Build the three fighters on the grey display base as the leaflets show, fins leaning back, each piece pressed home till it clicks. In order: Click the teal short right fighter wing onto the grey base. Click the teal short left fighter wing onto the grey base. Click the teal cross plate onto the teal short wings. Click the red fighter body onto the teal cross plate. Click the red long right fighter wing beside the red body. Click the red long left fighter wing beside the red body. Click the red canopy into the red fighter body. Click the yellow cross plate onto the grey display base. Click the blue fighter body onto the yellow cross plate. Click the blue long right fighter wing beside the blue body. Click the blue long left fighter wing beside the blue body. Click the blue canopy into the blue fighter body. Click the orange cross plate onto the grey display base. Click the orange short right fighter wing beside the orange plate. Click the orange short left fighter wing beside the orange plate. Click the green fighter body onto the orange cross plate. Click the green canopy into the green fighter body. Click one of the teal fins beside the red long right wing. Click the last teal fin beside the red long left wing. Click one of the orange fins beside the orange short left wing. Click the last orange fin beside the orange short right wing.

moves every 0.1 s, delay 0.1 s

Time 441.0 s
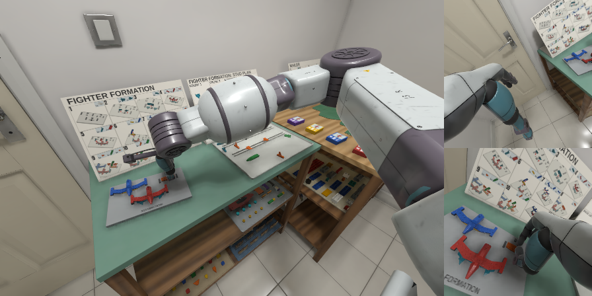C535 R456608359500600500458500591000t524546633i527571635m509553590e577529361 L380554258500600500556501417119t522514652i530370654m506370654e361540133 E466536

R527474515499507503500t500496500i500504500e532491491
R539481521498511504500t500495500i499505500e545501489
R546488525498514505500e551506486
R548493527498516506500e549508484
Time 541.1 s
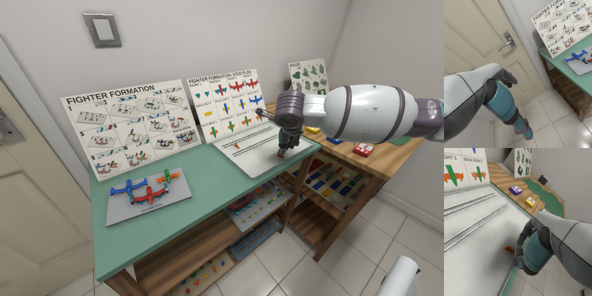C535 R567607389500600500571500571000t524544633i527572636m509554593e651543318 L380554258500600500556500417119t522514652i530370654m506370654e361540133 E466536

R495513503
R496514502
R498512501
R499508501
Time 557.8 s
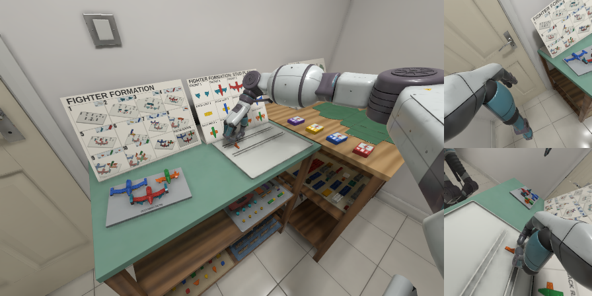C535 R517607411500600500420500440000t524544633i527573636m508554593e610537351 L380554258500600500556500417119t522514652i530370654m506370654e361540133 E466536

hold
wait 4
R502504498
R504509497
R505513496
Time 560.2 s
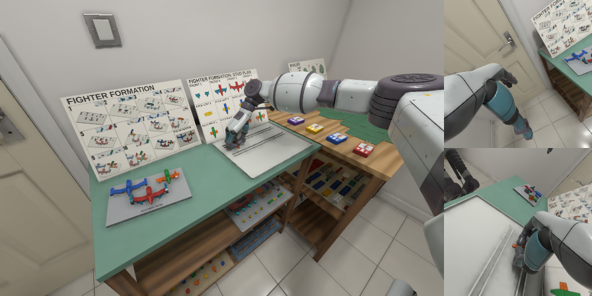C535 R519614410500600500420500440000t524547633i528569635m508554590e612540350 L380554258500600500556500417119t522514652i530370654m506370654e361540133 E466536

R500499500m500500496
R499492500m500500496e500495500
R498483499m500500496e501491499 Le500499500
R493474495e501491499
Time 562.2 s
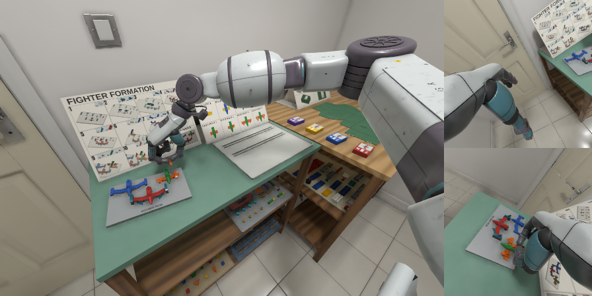C535 R455598361503600500406503465000t524547633i528569636m509556578e588523357 L380554258500600500556500417119t522514652i530370654m506370654e361540133 E466536

R478523483501502501500
R489522492
R496518497500501501500
R500511500
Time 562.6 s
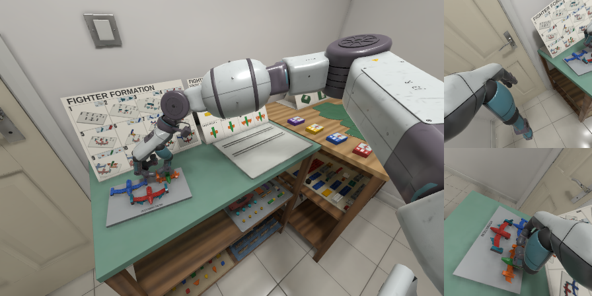C535 R447606355503600501406503467000t524547633i528569636m509556578e578523359 L380554258500600500556500417119t522514652i530370654m506370654e361540133 E466536

hold
hold
hold
hold
hold
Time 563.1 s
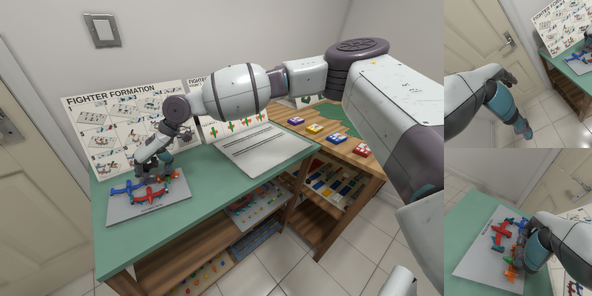C535 R447608355502600501405502468000t524547633i528569636m509556578e578524360 L380554258500600500556501417119t522514652i530370654m506370654e361540133 E466536

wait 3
R500503502t502506497i501494497
R501506503501500499500t502507497
R501507502
R501505501
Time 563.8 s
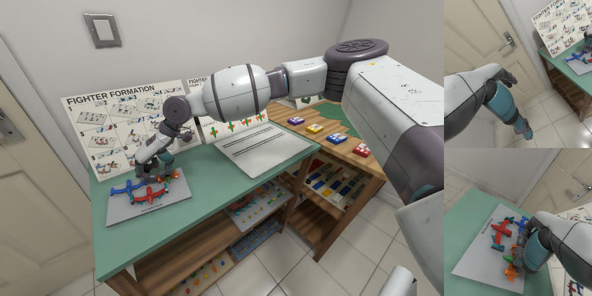C535 R447609355502600501405502468000t524547633i528569636m509556578e578525360 L380554258500600500556500417119t522514652i530370654m506370654e361540133 E466536

R500504500
R500504500
R500503500
hold
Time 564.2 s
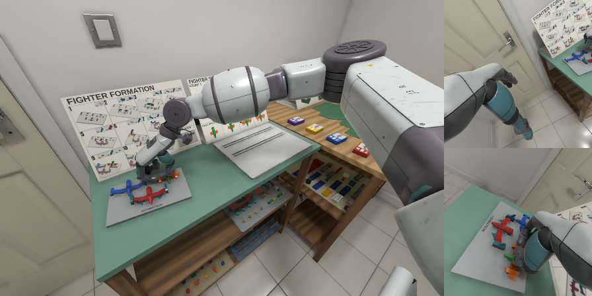C535 R447611356503600501405503468000t524547633i528569636m509556578e578525360 L380554258500600500556500417119t522514652i530370654m506370654e361540133 E466536

R501502500
R501502499
R500502499
R499502500
R499502501
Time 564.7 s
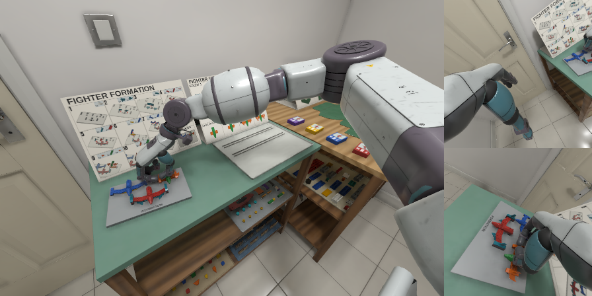C535 R447611356502600502405503468000t524547633i528569636m509556578e578526360 L380554258500600500556501417119t522514652i530370654m506370654e361540133 E466536

R500502501
hold
R500504500
R500505500
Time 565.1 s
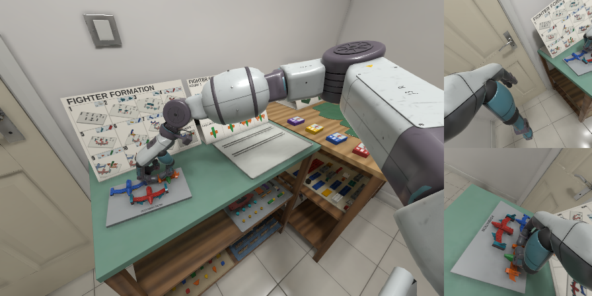C535 R447611356502600501405503468000t524547633i528569636m509556578e578526360 L380554258500600500556501417119t522514652i530370654m506370654e361540133 E466536

R500507500e499499501
R500508500
R500509500
hold
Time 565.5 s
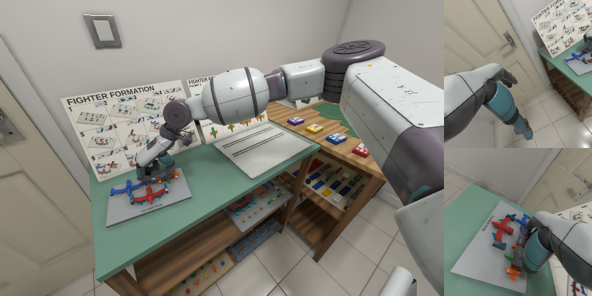C535 R447612356502600502405503468000t524547633i528569635m509556578e577525360 L380554258500600501556501417119t522514652i530370654m506370654e361540133 E466536

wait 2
R500505501500500500500
R500502501t500505498i500495498
R500501500t500502499i500498499
Rt500499500i500501500
hold
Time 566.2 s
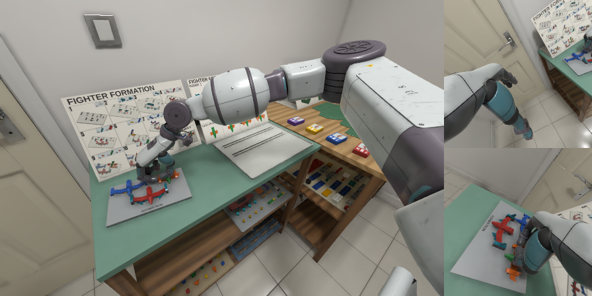C535 R447612356502600502405502468000t524546633i527569635m509556578e578526360 L380554258500600500556500417119t522514652i530370654m506370654e361540133 E466536

Rt500498500
Ri500502500
Rt500497500i500503500
Rt500497501i500502500
Rt500497501
Rt500497501
hold
R501497501
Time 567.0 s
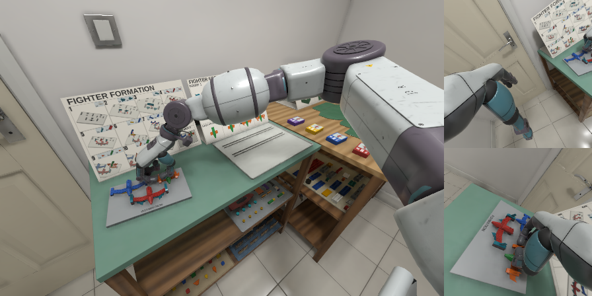C535 R447612356502600502405503468000t525544632i528572635m509556578e578526360 L380554258500600500556501417119t522514652i530370654m506370654e361540133 E466536

R501494501
R500490500i500501500m500499502
R500488499t499501500i499501500m500499507
R500485500t500501500e501490498
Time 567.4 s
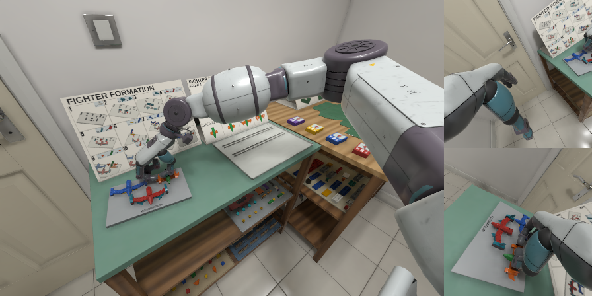C535 R447610356502600502405503468002t525542633i528573635m509556579e578525360 L380554258500600500556500417119t522514652i530370654m506370654e361540132 E466536

R500482500i499501500m500500507
R500474500m500500507
R501466500m500500503
R504457500m500500503e508484495
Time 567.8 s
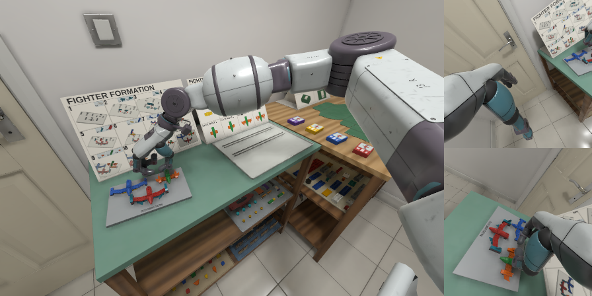C535 R448601355502600502405502468001t524543633i527574635m509555588e580521359 L380554258500600500556500417119t522514652i530370654m506370654e361540133 E466536

R509451499t500498500i500502500m500500503e511480493
R517450498t500495500i500505500e518481491
R526455498t500491501i499508500e527485489
R537464497t500489502i499510500m500500501e537496488
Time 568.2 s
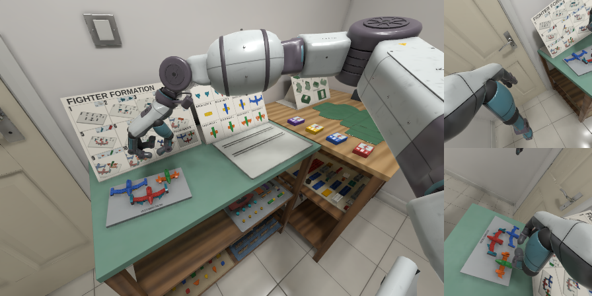C535 R451582355502600502405502468004t524541633i527576635m509554592e585514356 L380554258500600500556500417119t522514652i530370654m506370654e361540133 E466536

R546473495t500489502i498511500e544511488
R552485495t500489501i498511501e550519486
R554494495t498489505i497511506e550519483
R553499495t497488511i497509510e548525482
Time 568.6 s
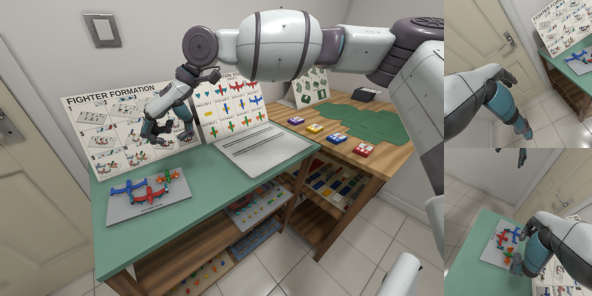C535 R469570353501600502405502468023t524528635i525589636m509554593e603516350 L380554258500600501556501417119t522514652i530370654m506370654e361540132 E466536

R551500495t497489515i497511515
R544501497t499490513i499506512
R536500497t500491508i499510508
R527501497t502490503i500509503
